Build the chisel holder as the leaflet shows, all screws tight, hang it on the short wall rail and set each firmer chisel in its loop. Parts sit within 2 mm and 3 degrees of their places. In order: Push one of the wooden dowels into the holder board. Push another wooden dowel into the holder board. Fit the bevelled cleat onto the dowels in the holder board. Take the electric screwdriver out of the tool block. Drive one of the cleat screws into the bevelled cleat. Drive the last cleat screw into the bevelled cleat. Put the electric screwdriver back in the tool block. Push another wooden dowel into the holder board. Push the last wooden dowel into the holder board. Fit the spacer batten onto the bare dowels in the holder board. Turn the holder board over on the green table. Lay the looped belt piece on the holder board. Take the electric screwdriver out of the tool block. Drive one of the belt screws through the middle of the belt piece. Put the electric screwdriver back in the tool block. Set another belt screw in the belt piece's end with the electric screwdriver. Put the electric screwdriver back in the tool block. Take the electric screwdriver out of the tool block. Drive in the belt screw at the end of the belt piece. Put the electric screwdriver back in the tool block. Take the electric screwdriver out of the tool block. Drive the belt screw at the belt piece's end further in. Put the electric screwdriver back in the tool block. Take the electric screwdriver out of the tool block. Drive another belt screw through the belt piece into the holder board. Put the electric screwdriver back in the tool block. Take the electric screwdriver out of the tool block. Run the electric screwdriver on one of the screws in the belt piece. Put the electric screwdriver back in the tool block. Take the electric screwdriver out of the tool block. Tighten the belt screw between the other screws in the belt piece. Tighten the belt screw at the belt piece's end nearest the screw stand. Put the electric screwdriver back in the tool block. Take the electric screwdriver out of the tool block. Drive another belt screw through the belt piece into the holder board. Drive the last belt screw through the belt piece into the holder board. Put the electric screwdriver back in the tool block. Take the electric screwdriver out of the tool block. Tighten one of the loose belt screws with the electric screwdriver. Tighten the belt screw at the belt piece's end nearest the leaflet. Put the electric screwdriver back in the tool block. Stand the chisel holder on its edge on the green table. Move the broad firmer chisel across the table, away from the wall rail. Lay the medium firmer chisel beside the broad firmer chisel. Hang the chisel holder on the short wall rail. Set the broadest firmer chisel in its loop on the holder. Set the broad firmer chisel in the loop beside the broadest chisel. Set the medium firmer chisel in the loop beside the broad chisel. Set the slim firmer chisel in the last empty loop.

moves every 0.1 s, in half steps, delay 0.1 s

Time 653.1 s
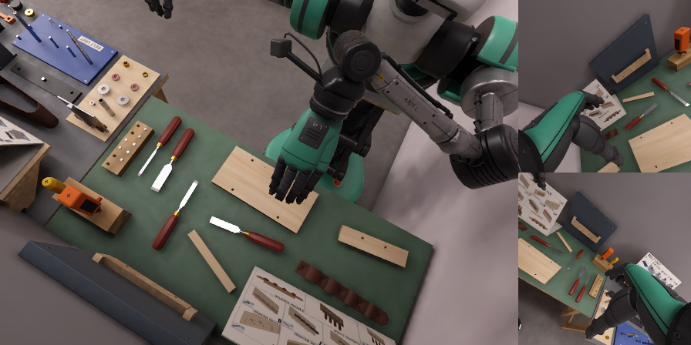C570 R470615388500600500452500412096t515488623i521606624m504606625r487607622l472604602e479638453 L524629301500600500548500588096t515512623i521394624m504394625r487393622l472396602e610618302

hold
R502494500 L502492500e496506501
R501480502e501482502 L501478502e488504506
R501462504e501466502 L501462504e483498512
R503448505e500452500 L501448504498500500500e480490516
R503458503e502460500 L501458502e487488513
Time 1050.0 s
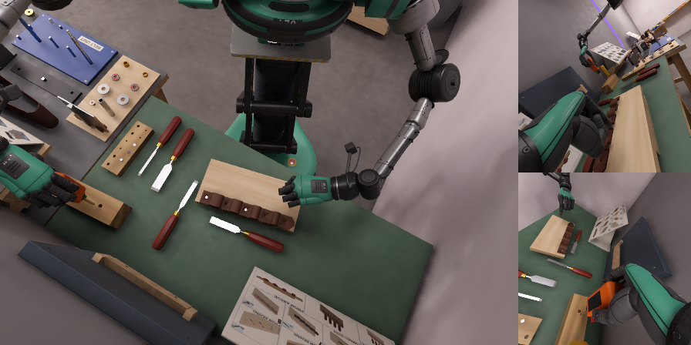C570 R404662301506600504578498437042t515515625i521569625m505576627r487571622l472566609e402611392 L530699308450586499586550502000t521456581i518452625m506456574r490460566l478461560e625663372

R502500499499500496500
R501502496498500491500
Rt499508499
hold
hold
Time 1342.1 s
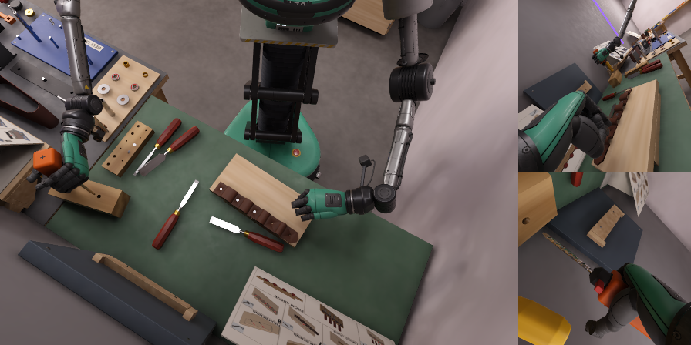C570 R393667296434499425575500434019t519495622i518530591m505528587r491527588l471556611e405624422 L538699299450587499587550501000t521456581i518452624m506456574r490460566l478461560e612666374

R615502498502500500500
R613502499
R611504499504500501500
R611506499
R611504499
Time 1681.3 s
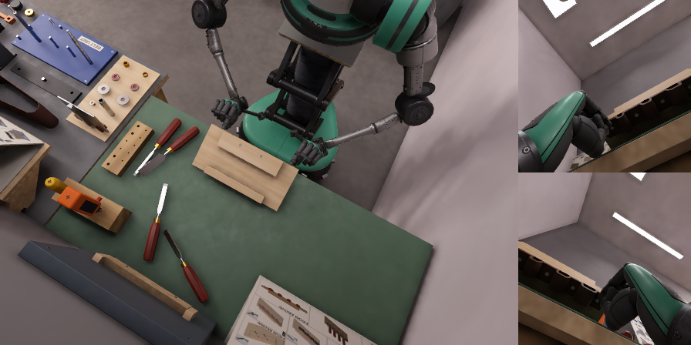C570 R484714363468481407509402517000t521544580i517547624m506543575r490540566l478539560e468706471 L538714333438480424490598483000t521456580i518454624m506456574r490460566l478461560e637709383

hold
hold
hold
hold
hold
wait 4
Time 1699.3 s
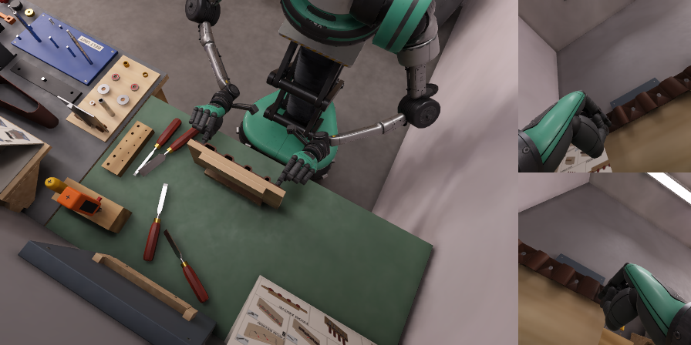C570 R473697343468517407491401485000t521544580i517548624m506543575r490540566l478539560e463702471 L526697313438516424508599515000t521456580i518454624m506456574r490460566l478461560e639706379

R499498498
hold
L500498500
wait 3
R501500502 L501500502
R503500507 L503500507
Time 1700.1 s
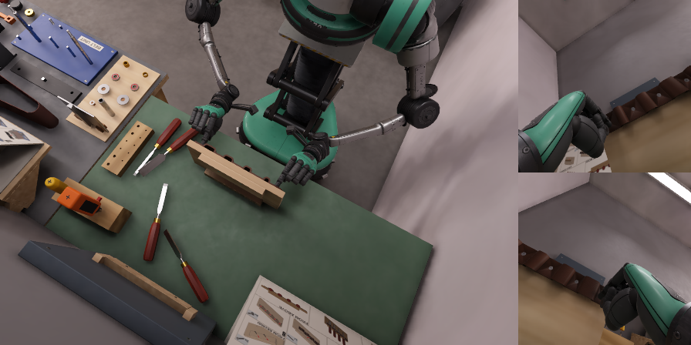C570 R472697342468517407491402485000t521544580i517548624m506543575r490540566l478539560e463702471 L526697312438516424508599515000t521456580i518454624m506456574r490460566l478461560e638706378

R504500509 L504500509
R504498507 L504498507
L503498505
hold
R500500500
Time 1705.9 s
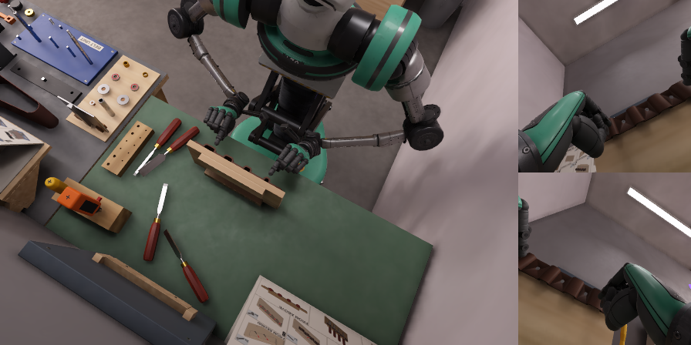C570 R482696344466500406500400500000t521544580i517548624m506543575r490540566l478539560e450703457 L522696321434500425500600500000t521456582i517450625m506456574r490460566l478461560e636702358

Lt495544539i498454499l501500500
Lt495551521i500462495
Lt498532504
Lt499516497
hold
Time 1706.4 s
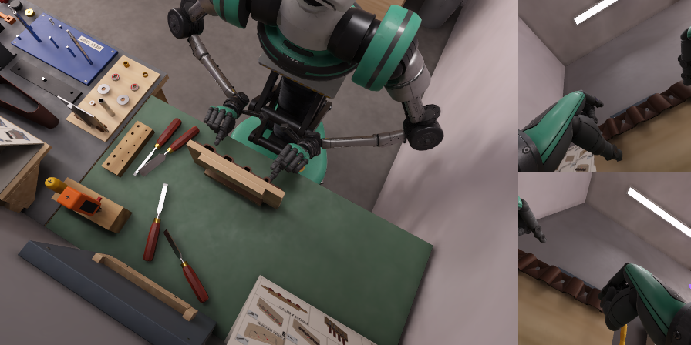C570 R482696344466500406500400500000t521544580i517548624m506543575r490540566l478539560e450703457 L522696321434500425500600500064t516507624i515399625m506456574r490460566l478461560e636702358

hold
Rt500501503i500504501 Lt500502500
Rt499497520i498519504
Rt496479540i497538504
Rt495455539i498548500
Rt496452521i500539495l501500500
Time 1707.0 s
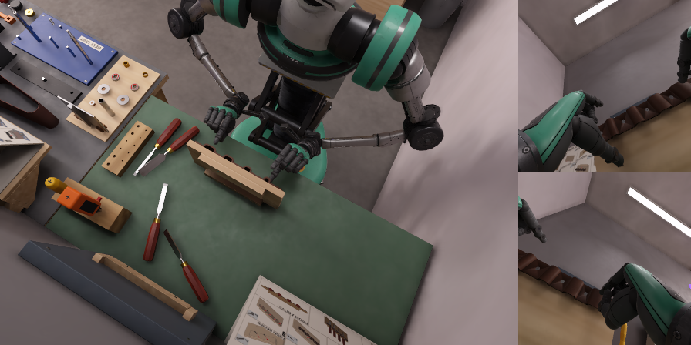C570 R482696344466500406500400500000t520540603i515566628m506543575r490540566l478539560e450703457 L522696321434500425500600500070t515513623i515398625m506456574r490460566l478461560e636702358

Rt498465503
Rt499483497i500510497
hold
Rt500502501i500501500 Lt500499500i499500500
R499500498t500509501i500493501 L499500498t500494501i500505500
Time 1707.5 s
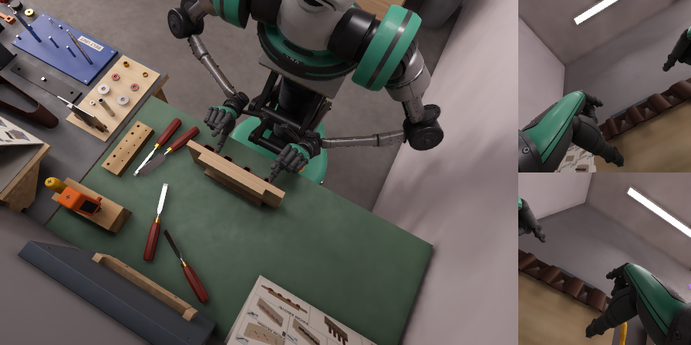C570 R482696344466500406500400500070t515489623i515603625m506543575r490540566l479539560e450703457 L522696321434500425500600500070t515512623i515398625m506456574r490460566l478461560e636702358

R497498495t500515501i500488501 L497498495t500489501i500511500
R496498493i500488500 L496498493t500485501i500511500
R494498492i500490499 L496498493t500487501i500511500
R494500492i500492499 L496500493t500488500i500505500
R494500492t500502498i500495500 L496500493t500495500i500504500
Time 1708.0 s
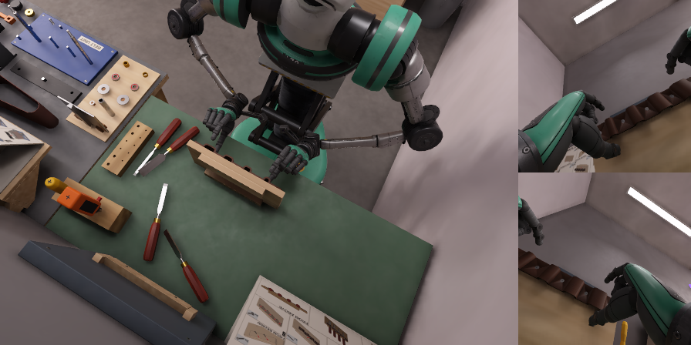C570 R481696342466500406500400500046t515505626i515587625m506543575r490540566l479539560e450703456 L521696319434500425500600500047t515497625i515412625m506456574r490460566l478461560e636702358

Lt500496500i500503500
R499498498t500504500i500494500m500500499r500500499l500501499 Lt500499500
Rt500502500i500499500r500501500 Lt500494500i501507500m500500498r500500498l501500499
Rt500502500i500499500r500501500 Lt500501500i500501500m500500501r500499500l501500500
Rt500507500i500496500m500500499r500500499 Lt500495500i500506500m500500499r500500499l500500499
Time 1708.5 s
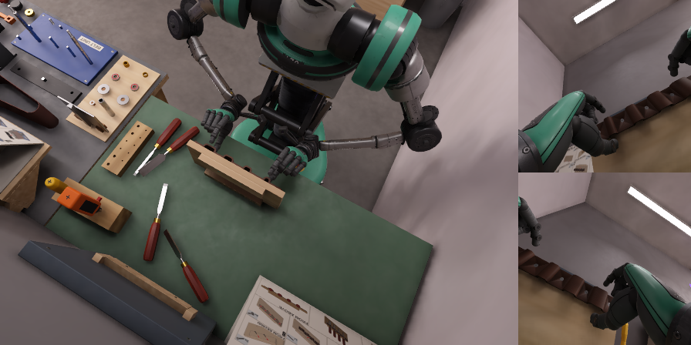C570 R480696341466500406500400500039t515508624i515580625m506544574r490540566l478539559e449703455 L520696318434500425500600500036t515489625i515419626m506456574r490460566l479461560e635702358

Rt500503500i500502500m500500501r500499500 Lt500501500i500497500m500500501r500500501l500500501
Rm500500501 Li500497500
Rr500500501
Ri500499500 Lt499500500i500501500
R499500498t500505500i500495500 L499498498t500495500i500505500
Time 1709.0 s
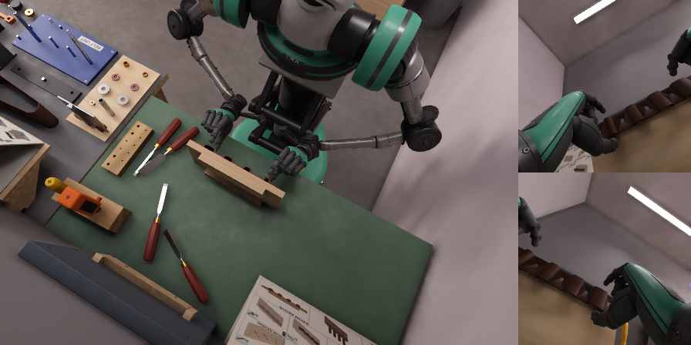C570 R480696341466500406500400500036t515512624i515582625m506543575r490540566l478539559e449703455 L520696318434500425500600500036t515488625i515418626m506456574r490460566l479461560e635702358

R497498493 L496498493
R496498489t500505500i500496500m500500499r500500499 L494498490l500500499
R494498488t500501500i500499500m500500499r500500499 L494498488t500492499i500508499m500500498r500500498l500500498
R494498490t500503500i500496500 L494498488t500499500i500502500m501500500r499500500l500500499
R494500490t500501500i499500500m500500501r500500501 L494498488i500499500m500500501
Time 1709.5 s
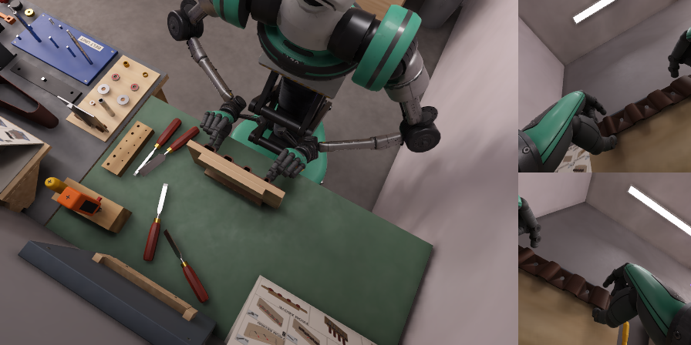C570 R479696339466500406500400500029t515516624i515577625m506544574r490540566l478539559e450703454 L519696317434500425500600500027t515482624i515425625m506456574r490460566l479461559e634703357

R496500493i500501500m500500501 L496498493r500500501l501500501
Rt500499500
hold
hold
R500500498
hold
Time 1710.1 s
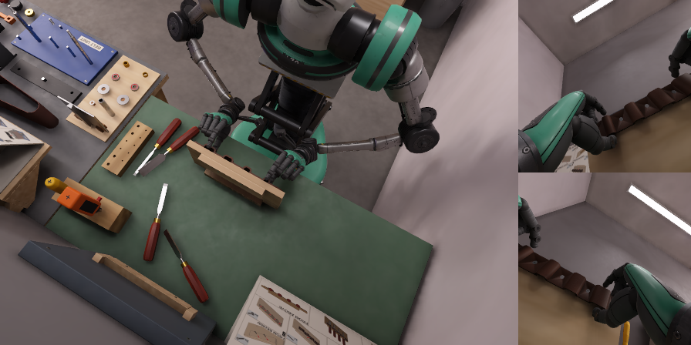C570 R479696338466500406500400500028t515517624i515577625m506543575r490540567l478540559e450703453 L519696315434500425500600500028t515483625i515423625m506456575r490460566l479461560e633703356

hold
hold
hold
L500500498
L499502498
R499500498 L499502496
R499500496
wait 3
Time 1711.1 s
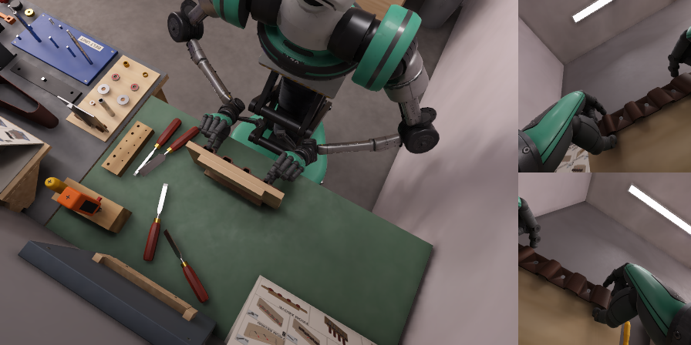C570 R479696337466500406500400500028t515517624i515577625m506543575r490540567l478540559e450704453 L518696315434500425500600500028t515483625i515423625m506456575r490460566l479461560e633703356

Rt500505500i500495500 Lt500494500i500505500
hold
Rt500505500i500495500 Lt500494500i500505500
Rt500504500i500495500 Lt500498500i500502500
Ri500496499m500500499r500500499 Lt500493499i500507499m500500498r500500498l500500499
Rt500501500i500498500 Lt500498499i500502499m500500499r500499500l500499500
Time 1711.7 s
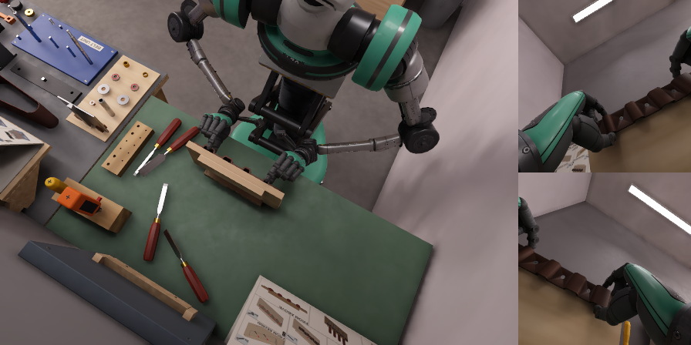C570 R479696337466500406500400500020t515522624i515572626m506544575r490540567l478540559e450704453 L519696315434500425500600500021t515478625i516428626m506456575r490460566l479461560e633703356

Rt500503499i500496499 Lt500493499i500507499m500500499r500500499l500500499
Rt500509498i501490498m500500498r500500498l501500499 L498502500t501488497i501512497m500500497r500500497l501500497
Rt501514497i502485497m500500497r500500497l501500497 Lt501485497i502515497l501500497
R500502500500500500500t501513497i502485497m500500497r500500497 Lt501491498i501509498m500500497r500500497
Rm500500497r500500497l501500498 Lt499509502i498491502m500500503r500500503l500500503
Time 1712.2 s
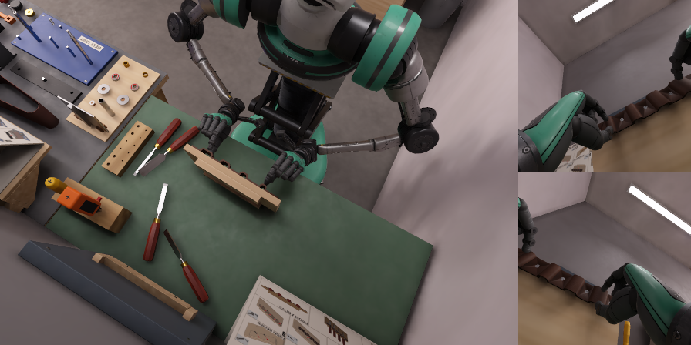C570 R479696337466500406500400500006t516532623i517562624m507544571r490540564l479540557e450704453 L518696315434500425500600500001t516464622i517441623m507456571r490460563l479461557e633703356

Rt499491502i498510502m499500503r500500503l500499503
Rt499489503 L500498500t499510502
Lm499500501
Rm500500501
Rt500499500
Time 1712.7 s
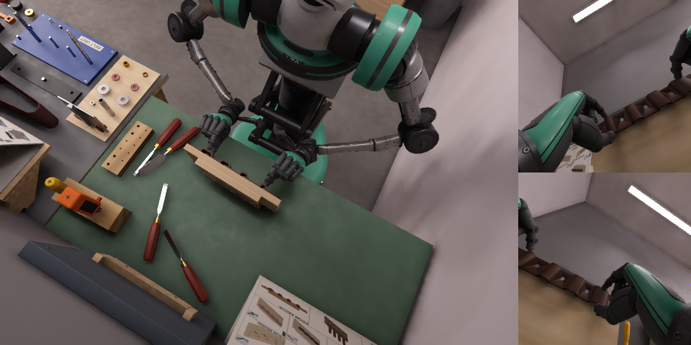C570 R479696337466500406500400500017t515524625i516569625m506544574r490540566l478539560e450704453 L518696315434500425500600500017t515475624i515430625m506456574r491460566l479461560e633703356

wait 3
R502500500 L501500502
R503498503 L503500505
R503498505 L503500505
R503500507 L503500505
R503500505 L503498505
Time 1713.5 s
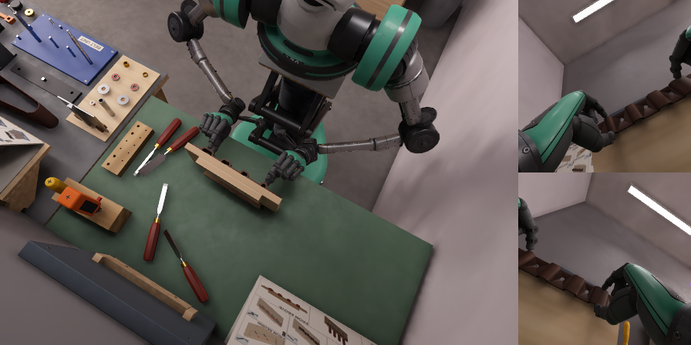C570 R479696338466500406500400500017t515524624i516569625m506544574r490540566l478539560e450704453 L519696315434500425500600500017t515476624i515430625m506456574r491460566l479461560e633703356

R503500505 L503498505
R503500505 L503500505
R503500505 L503500507
R503500505 L503500507
R505500505 L503500507
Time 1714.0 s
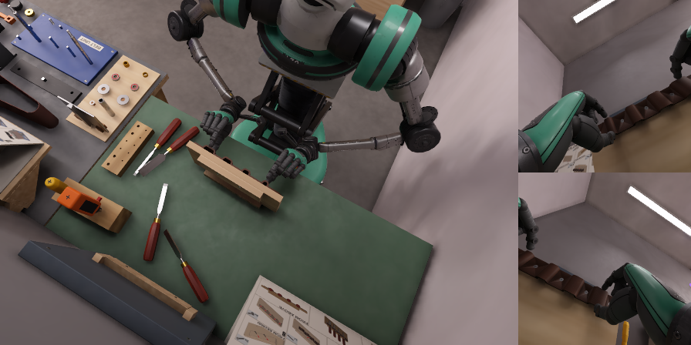C570 R480696340466500406500400500018t515524624i516570625m506544574r490540566l478539560e450703454 L520696317434500425500600500017t515476624i515430625m506456574r491460566l479461560e634703357

R506500510 L506500510
R509500514 L509500514
hold
hold
R500498500
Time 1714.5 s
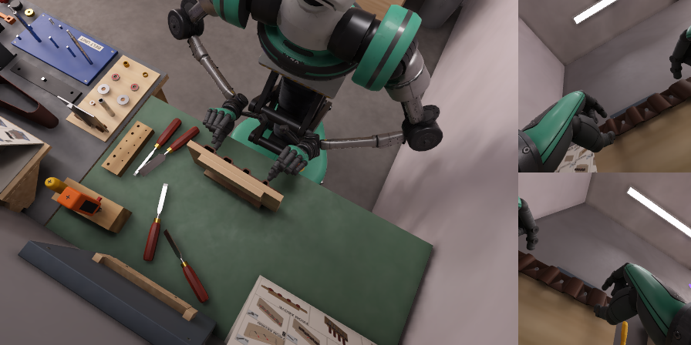C570 R481696342466500406500400500018t515524624i515569625m506544574r490540566l478539560e450703456 L521696319434500425500600500017t515476624i515430625m506456574r491460566l479461560e636702358

L500500500
hold
hold
R499500498502502499500t500494500i500506500 L497500495502502499500t500506500i500495500
R497502495504504499500t500492500i500508500 L496500491505504497500t500508500i500493500
R497502495505506497500 L495500487505506497500
